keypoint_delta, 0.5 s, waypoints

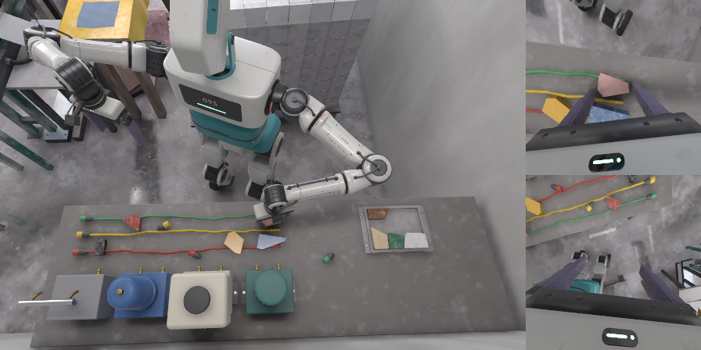R -421 795 480, 0 100 0, -93 0 37, 128. L 50 1088 290, 0 100 0, 96 0 29, 89. Camera 1120, 1 92 40, 100 -2 0

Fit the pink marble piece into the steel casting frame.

R500500500 L500507501462501487539501510
